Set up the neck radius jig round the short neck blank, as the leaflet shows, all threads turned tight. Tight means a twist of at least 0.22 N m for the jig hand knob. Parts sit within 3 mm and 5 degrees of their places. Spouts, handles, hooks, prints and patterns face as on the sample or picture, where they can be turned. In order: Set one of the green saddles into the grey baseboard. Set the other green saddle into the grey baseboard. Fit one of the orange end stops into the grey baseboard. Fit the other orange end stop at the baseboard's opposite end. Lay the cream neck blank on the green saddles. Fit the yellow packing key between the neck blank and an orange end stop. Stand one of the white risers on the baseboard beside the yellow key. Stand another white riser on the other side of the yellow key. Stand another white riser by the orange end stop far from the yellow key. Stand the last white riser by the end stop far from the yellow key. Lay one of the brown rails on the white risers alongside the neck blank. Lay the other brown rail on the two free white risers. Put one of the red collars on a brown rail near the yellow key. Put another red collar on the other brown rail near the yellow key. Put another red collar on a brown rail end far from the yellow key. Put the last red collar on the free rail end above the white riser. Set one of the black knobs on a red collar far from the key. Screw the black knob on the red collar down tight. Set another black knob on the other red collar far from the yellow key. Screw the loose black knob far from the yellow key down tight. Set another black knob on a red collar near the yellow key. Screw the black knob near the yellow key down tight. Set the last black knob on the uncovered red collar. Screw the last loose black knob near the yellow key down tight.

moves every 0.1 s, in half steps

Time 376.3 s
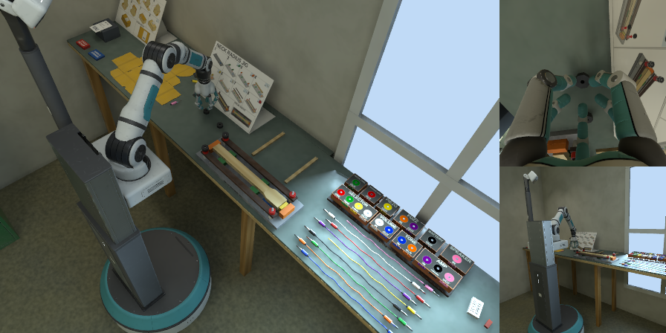C550 R456840630500600499592500461044t500470647i528491646m518524646r482524647l471491646e425716554

R502524498
hold
R499498496
hold
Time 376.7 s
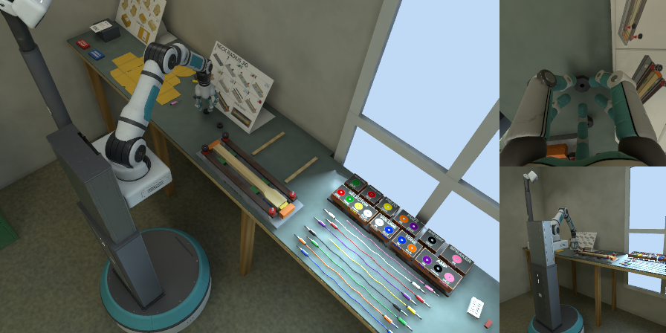C550 R456843630500600500592500461044t500470647i528491646m518524646r482524647l471491646e425717555

hold
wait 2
R499514496
R499532496
R499538496
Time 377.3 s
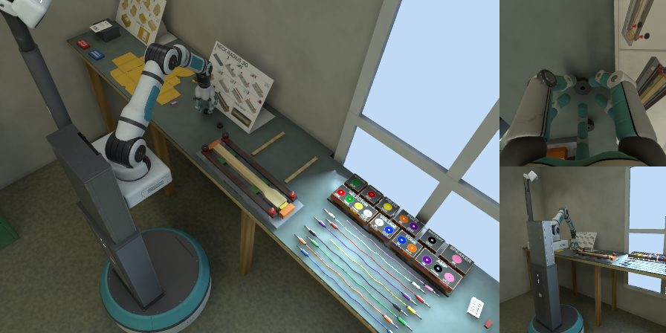C550 R455847629500600500592500461044t500470647i528491646m518524646r482524647l471491646e426719556

R499530496
R500516498
R500504498
hold
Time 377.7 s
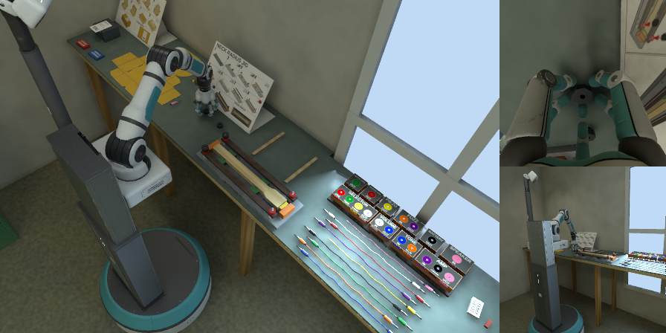C550 R455852629500600500592500461044t500470647i528491646m518524646r482524647l471491646e426722558

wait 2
Rt500502500i499500500m499499500r501498500l501500500
Rt500505500i496501500m497497500r503496500l504501500
Rt500505500r503496500
Rt500505500i496501500m498496500r503496500l504501500
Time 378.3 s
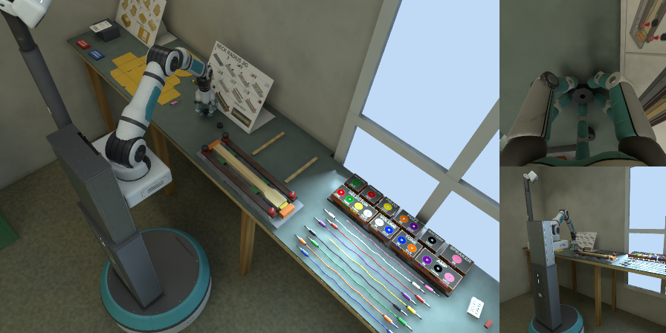C550 R455852629500600500592500461036t500474647i525492646m515522646r485521647l474492646e426722558

Rt500505500i496501500m498496500r503496500l504502500
Ri496501500m498496500l504502500
Rt500504498i496502498m497497498r503496498l504502498
Rt500509495i488504494m492490494r508489493l512504494
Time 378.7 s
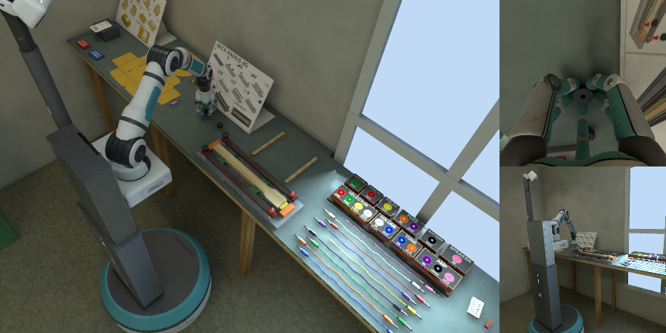C550 R455852629500600500592500461030t500477647i521493646m514519646r486519647l478493646e426722558

Rt500514492i483506490m488484489r512483488l518505490
Rt500513493i485505492m490485491r511485490l515505492
R499494496t500515492i483506490m489484489r512483488l517505490
R499478496i482506490m489483489r513482488l517506490
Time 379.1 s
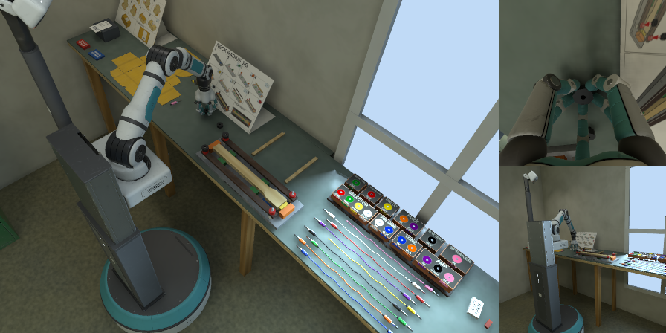C550 R455851629500600500592500461027t500478646i520493645m513518645r487518645l480494645e426722558

R500456498502498500500i481506489m488482488
R501430496500492500500t500515492
R506408489500482500500r512482488
R520404474500472500500
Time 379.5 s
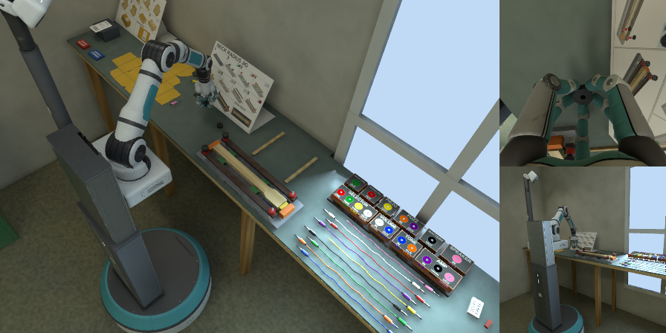C550 R456835628500600500596500470027t500478646i520493645m513518645r488517645l480494645e424713552

R533412455500464500500
R545434437500458500500
R557458423498454500500
R562478416498450500500
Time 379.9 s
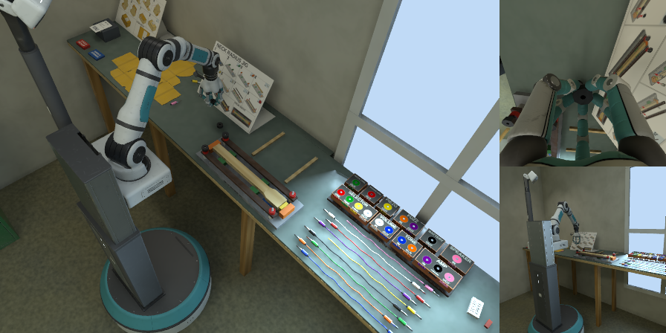C550 R467822613500600500600500503027t500478646i520493645m513518645r488517645l480494645e426702541

R563490413500446500500
R565498413500442500500
R565498413498440500500
R563498413498438498500t500516491m489482488l517507490
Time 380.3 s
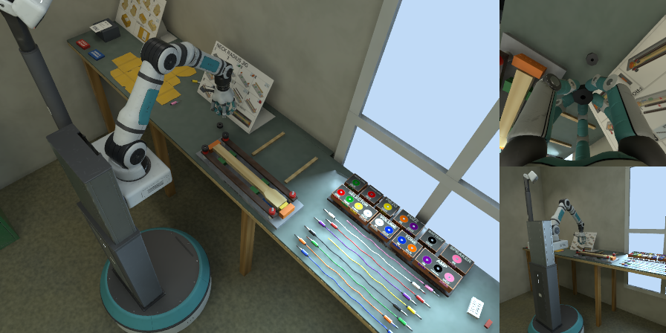C550 R482822594500600500589500546027t500478646i520493645m513518645r488517645l480494645e431697531

R563498411500434498500
R565498411500432500500
R565498413500432500500
R565498413500432498500
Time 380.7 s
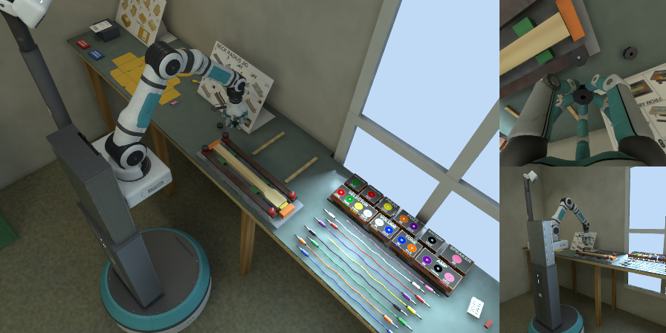C550 R496822575500600501554499584027t500478646i520493645m513518645r488518645l480494645e436695523

R563498413498430498500
R563498413498430498500
R563500413500430500500
R563500413500430500500
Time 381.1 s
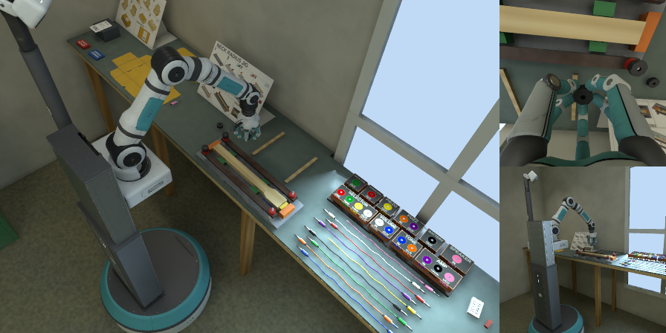C550 R510822556499600501504499600027t500478646i520493645m513518645r488518645l480494645e442695515

R565498413500432498500
R565496413500434498500
R563498411498434498500
R563500413498436498500
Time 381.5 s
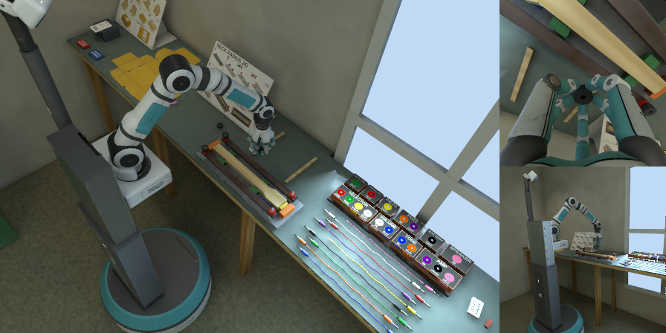C550 R525822536500600500454500589027t500478646i520493645m513518645r488518645l480494645e448697508

R564500415500440500500i482506489m490481488r511481488
R563498413500444500500
R562498414500446498500
R562498414500448498500
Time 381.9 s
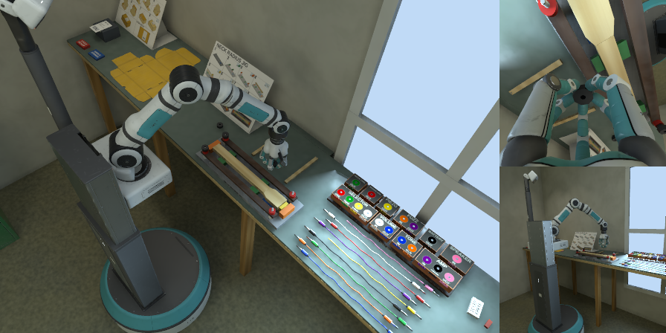C550 R539822517500600501421499562027t500478646i520493645m513518645r488517645l480494645e456701500

R563498413500452498500
R564500415500458498500
R560500418498464498500
R553504425498474498500
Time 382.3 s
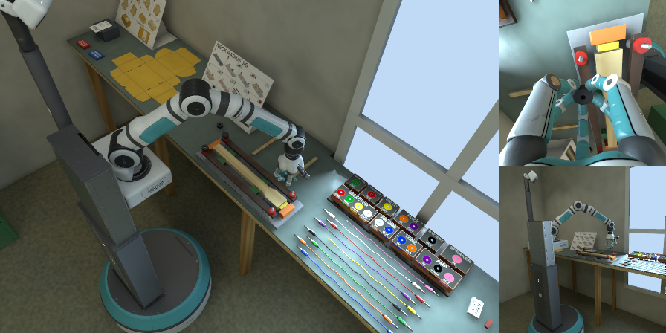C550 R553822499500600500407500535027t500478646i520493645m513518645r488517645l480494645e464708493

R544510439500484500500
R526514463
R509516484
R500516498
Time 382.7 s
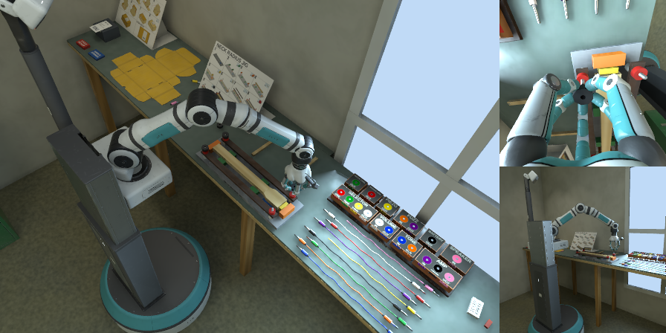C550 R559826491499600500405499531027t500478646i520493645m513518645r488517645l480494645e469714489

R498516500
R498510500500500498500
hold
hold
hold
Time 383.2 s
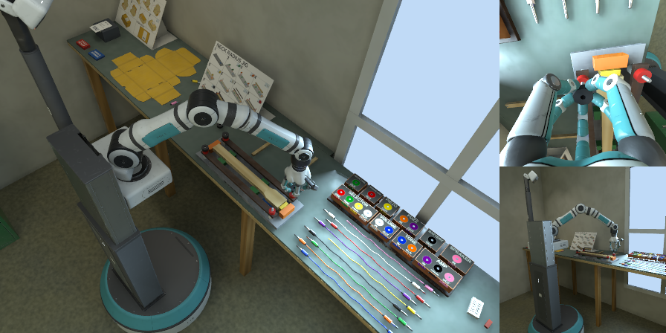C550 R559828491500600500405500531027t500478646i520493645m513518645r488517645l480494645e470715489

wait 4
R496496501
R494496503
Ri482507490r510481488l516506491
hold
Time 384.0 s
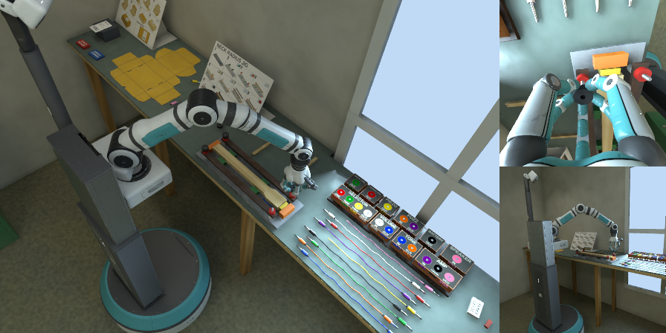C550 R558828492500600500405500531027t500478646i520493645m513518645r488517645l480494645e469715489

hold
R496500501
R496504503
R496502503
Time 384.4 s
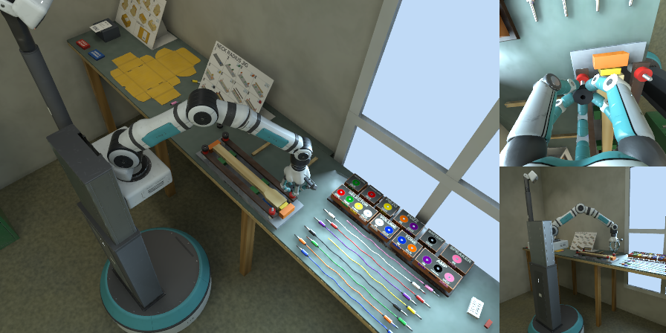C550 R558829492500600500405500531027t500478646i520493645m513518645r487517645l480494645e470715489

hold
hold
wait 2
R498504498
R500508498
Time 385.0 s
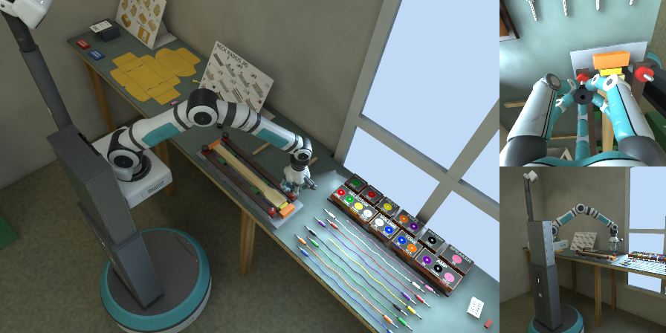C550 R558829492500600500405500531027t500478646i520493645m513518645r487517645l480494645e470715489

R500510498
R498512498
R496516501
R496518501
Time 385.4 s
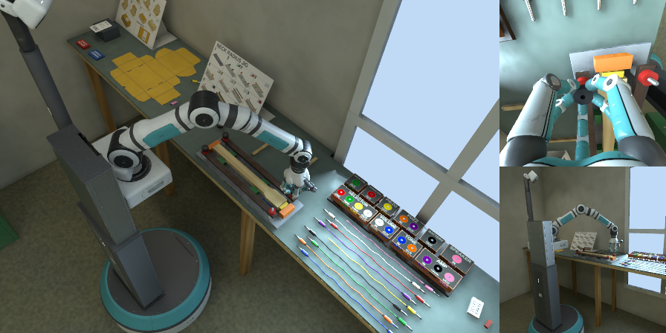C550 R558833492500600500405500531027t500478646i520493645m513518645r487517645l480494645e471717489

hold
hold
hold
R498502500500544500500
